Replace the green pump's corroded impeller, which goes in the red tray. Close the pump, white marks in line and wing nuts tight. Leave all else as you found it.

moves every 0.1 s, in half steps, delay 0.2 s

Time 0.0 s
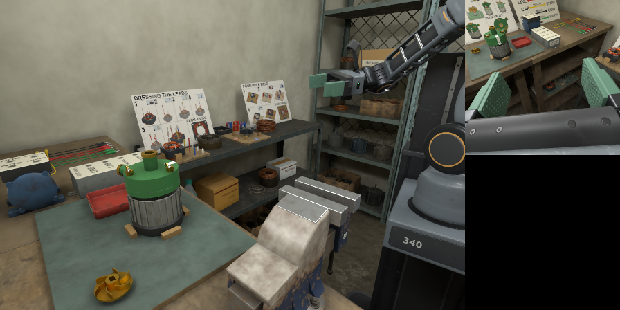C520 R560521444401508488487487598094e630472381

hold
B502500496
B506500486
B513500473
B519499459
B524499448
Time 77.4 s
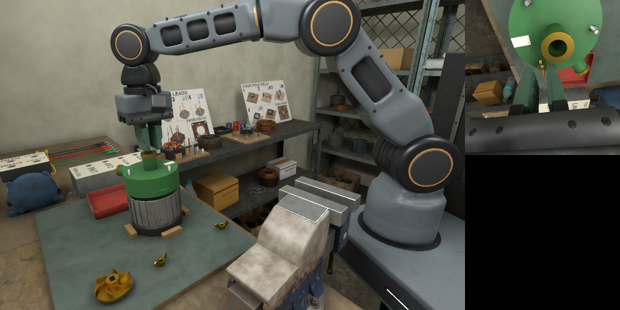C520 R455546381500600501426501433014e539489375

R498504497500388500500
R499500496500386500500
R502500496503386501500
R503500498503386501510
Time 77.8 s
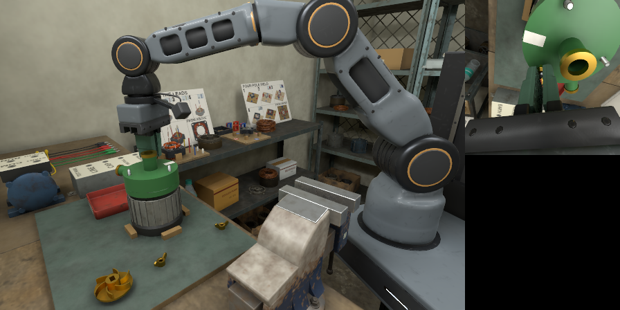C520 R454550381500600500486500401005e538489375

R502500499500386500500
R501500502500386500500
R499500503501386502500
R499500498501386502500
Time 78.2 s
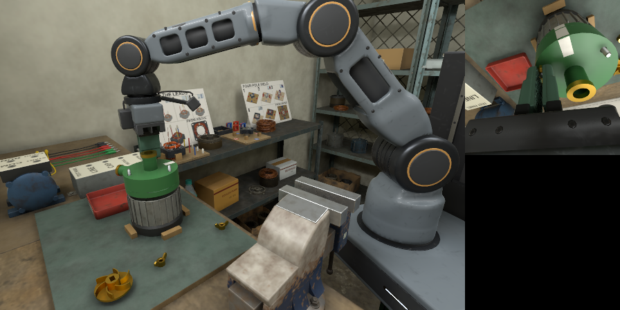C520 R454550380500600500558500418006e539489374

R499500498502384499500
R499500498502402499500
R499494498500484500500
R499486498501570502500
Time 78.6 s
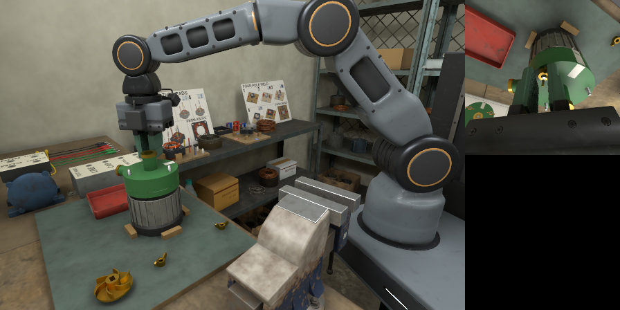C520 R455550381500600500600500492016e539489375

R499490498500608500500
R499498496500616500500
R501500497500616500500
R501500497500616500500
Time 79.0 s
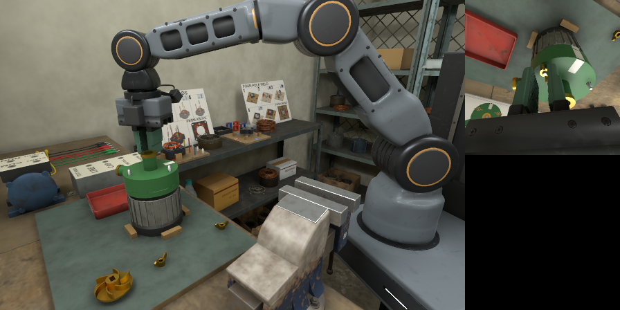C520 R454547381500600500593500464015e539489375

R501502497500616500500
R501502497499614498500
R501502497499616498500
R501502497500616500500
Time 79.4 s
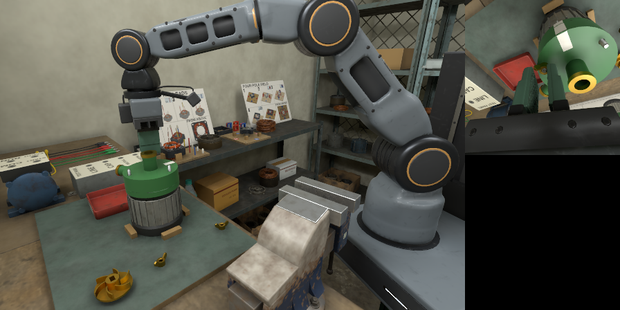C520 R454547381500600501531501405015e539489375

R501502497500616500500
R501500497500616500500
R499500498500616500500
R501502497500616500500
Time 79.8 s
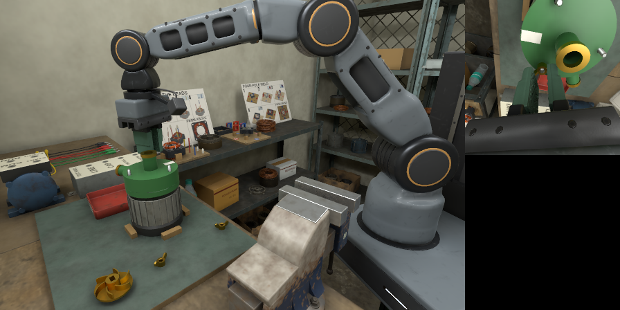C520 R454547381500600500446501416015e539489375

R501508497500616500500
R501512497500602500500
R499512498500524500500
R499508498500440500500
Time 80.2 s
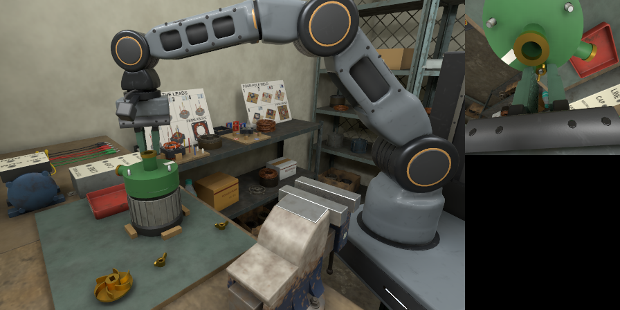C520 R454548381500600501401500489015e539489375

R501504497500404500500
R501502497500398500500
R499502498500398500500
R497502499500396500500
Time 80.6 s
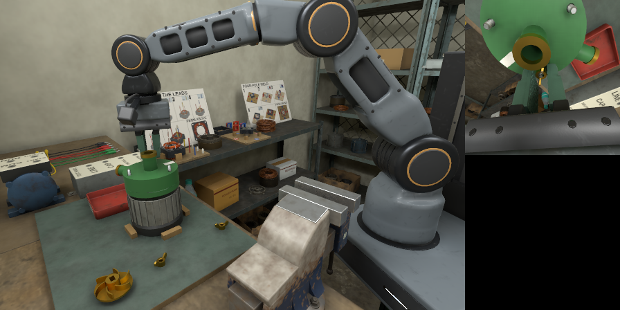C520 R455549381501600500409501459016e539489375

R497502499500396500497
R499502498501398502509
R499502498501398502500
R499502498502398499500
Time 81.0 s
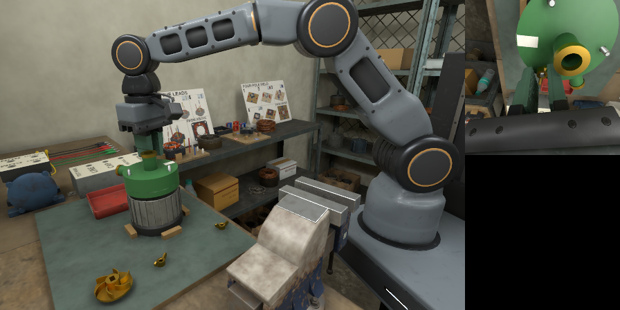C520 R454549381501600500456501410016e538489375

R499502498502398499500
R499502498500404500500
R500502500500442500500
R500502500500480500500
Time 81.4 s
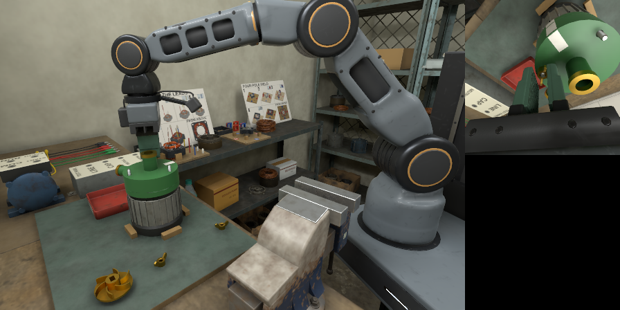C520 R454549381501600501532500405015e539489375

R499502498
hold
R499500498503510501500
R499494498503550501500
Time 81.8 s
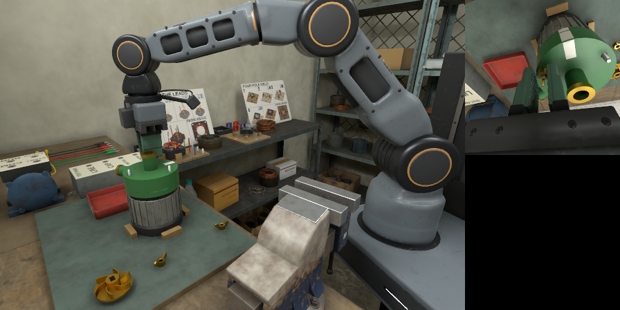C520 R455549381501600500556500417015e539489375

R498486497500592500500
R499490496500612500500
R502498496500616500500
R501500497500616500500
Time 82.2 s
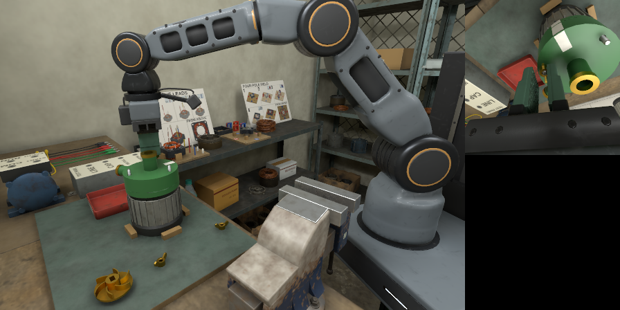C520 R454547381500600501512501401015e539489375

R499500498500616500500
R501502497500616500500
R501502497500616500500
R501500497498614501500
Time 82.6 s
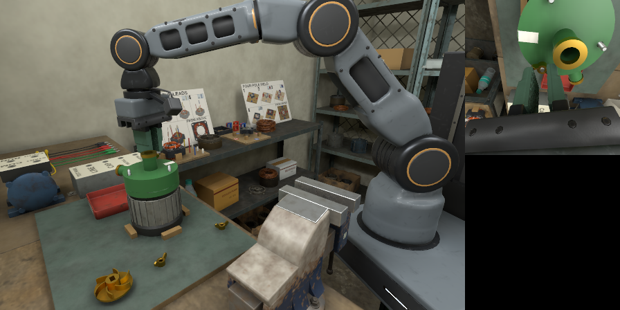C520 R454547381501600501438501421015e539489375

R501502497498616501500
R501502497500616500500
R501500497499616498500
R501500497500614500500
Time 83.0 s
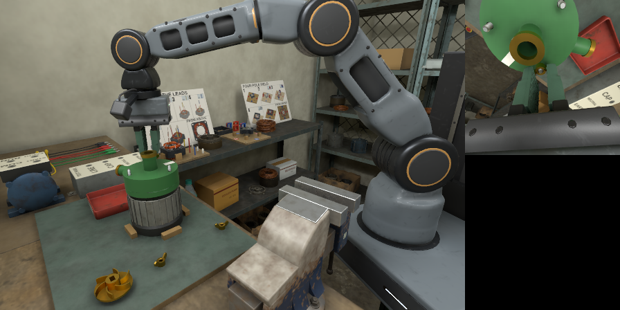C520 R454547381500600500400500498015e539489375

R499502498500614500500
R501508497500616500500
R501512497500600500500
R501512497500518500500
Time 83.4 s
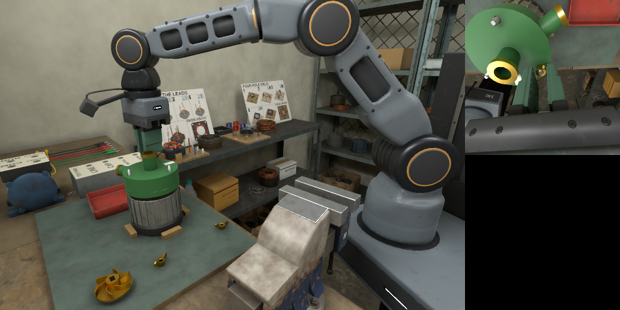C520 R454547381500600500435500576015e539489375

R501508497500430500500
R499504498500390500500
R499502498500384500500
R500502500501386502500
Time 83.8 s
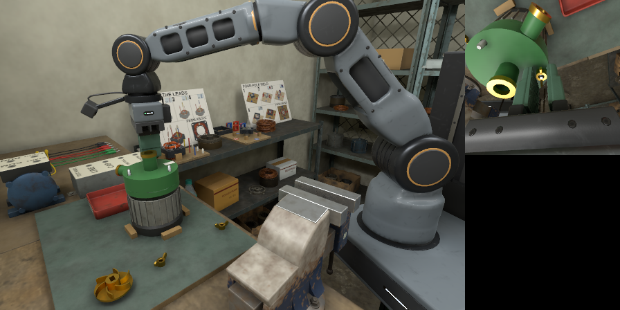C520 R454549381500600500447500585015e539489375

R500502500501384502500
R499502498500384500500
R499502498500384500500
R497502499500384500500
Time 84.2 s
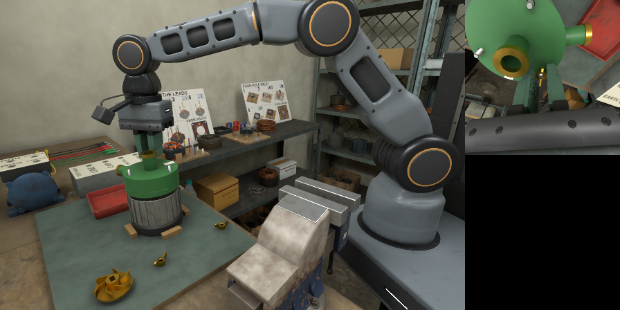C520 R455549381500600500401500513015e539489375

R497502499502382499500
R497502499503384501500
R499502498500384500500
R499502498500384500500
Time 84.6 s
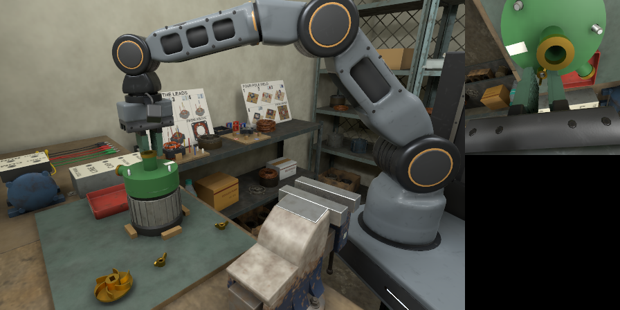C520 R455549381501600500427501431015e538490375

R499502498500384500500
R501502497501386502500
R501500497501402502500
R501492497502482499500
